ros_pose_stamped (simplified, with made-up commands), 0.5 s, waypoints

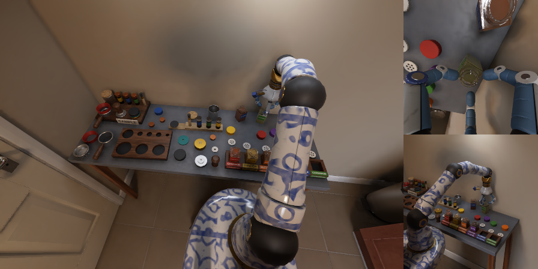R 645 -99 907, 0 0 -100, 98 -19 0, 48, tips 0 -32 132, 28 16 132, -28 16 133. Base. Camera 13 159 1519, 58 7 -81, 11 -99 0
pose: {position: {x: 0.6449, y: -0.0986, z: 0.9069}, orientation: {x: 0.770, y: 0.638, z: 0.001, w: 0.001}}
gripper: {position: 0.0478}
thumb: {thumb_x: 0.0000, thumb_y: -0.0316, thumb_z: 0.1323}
index: {index_x: 0.0276, index_y: 0.0158, index_z: 0.1323}
middle: {middle_x: -0.0280, middle_y: 0.0161, middle_z: 0.1326}
base: {forward: 0.0000, left: 0.0000, turn_left: 0.000}

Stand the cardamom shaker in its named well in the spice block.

pose: {position: {x: 0.6451, y: -0.0986, z: 0.8946}, orientation: {x: 0.774, y: 0.633, z: 0.002, w: 0.002}}
gripper: {position: 0.0443}
thumb: {thumb_x: 0.0000, thumb_y: -0.0296, thumb_z: 0.1323}
index: {index_x: 0.0256, index_y: 0.0148, index_z: 0.1323}
middle: {middle_x: -0.0250, middle_y: 0.0151, middle_z: 0.1326}
base: {forward: 0.0000, left: 0.0001, turn_left: 0.000}
